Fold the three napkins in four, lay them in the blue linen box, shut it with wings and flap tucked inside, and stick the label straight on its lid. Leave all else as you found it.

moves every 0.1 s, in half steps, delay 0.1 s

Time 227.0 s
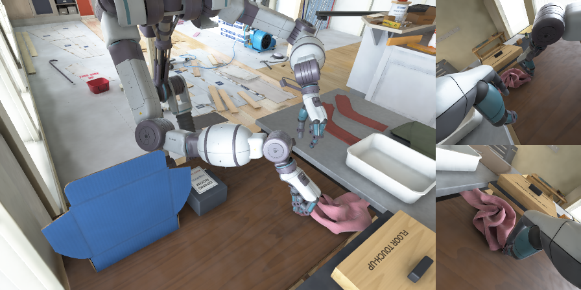C538 R574677390501600500573500431000t520550654i525564655m509554583e447641445 L587645448494599488466509593030t521477653i522407655m509446593e606588592

Rm500501497
hold
Rm500502499
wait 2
R500496500
R500490500
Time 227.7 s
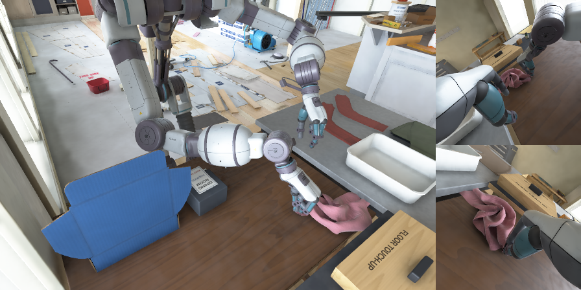C538 R574677390500600500573500431000t520550654i525564655m509556579e447641445 L587645448494599488466509593030t521477653i522407655m509446593e606588592

R500480500
R500472502
R500464502498500500500t502512496
R499458504497502497500e493488478
R499454504495502497500e483482465
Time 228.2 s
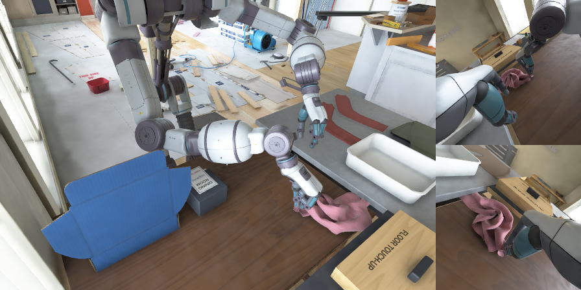C538 R574670391501600499573499431000t520550654i525564655m509556579e447640444 L587645448494599488466509593030t521477653i522407655m509446593e606588592

R497454505495502495500e482484471
R499452506495502495500t501502499i500501500m500499501
R496456507495502495500m500498506
R498462508497502495500m500498509
R498468508497502497500t501503499m500499509e491492484
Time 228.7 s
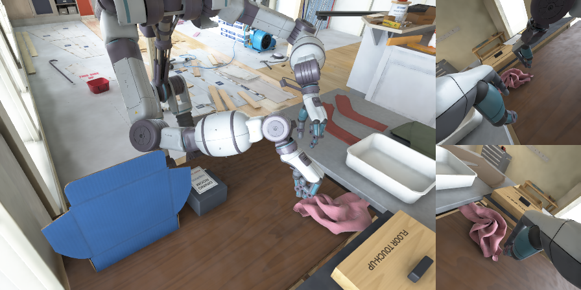C538 R573658392505600494571492430000t520548654i525564655m509555582e444638439 L587645448494599488466509593030t521477653i522407655m509446593e606588592

R499472506497502497500m500500507e490482473
R497478503m500500505e488482473
Rt501503499e493490484
R500496502
Ri500502501
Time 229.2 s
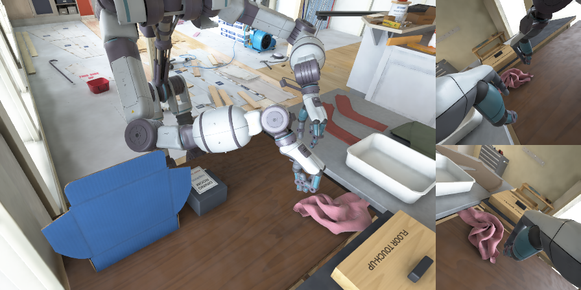C538 R573653393507599492570490430000t520547654i526563655m509554592e441635435 L587645448494599488466509593030t521477653i522407655m509446593e606588592

hold
Rt501504499i500501500
R500502500t501506499i501496499m500500499
R500506498t501502499i500499499
R501514496502502500500t500492500i498509501m500501500
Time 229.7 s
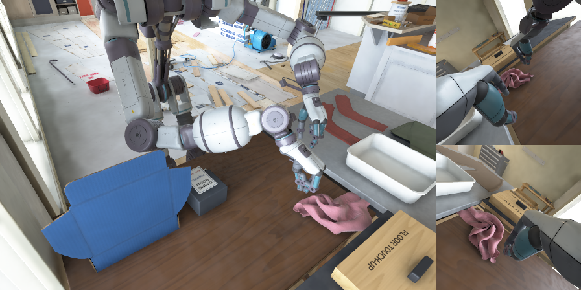C538 R573653393507599492570490430000t521550654i526566656m509554592e441635435 L587645448494599488466509593030t521477653i522407655m509446593e606588592

R501524496503502503500t500482500i497516501m500500501
R501528494503502503500t500482500i497521501
R504532493503502503500t501488500i498519500
R502538492505502503500i499508498
R502544492507502506500
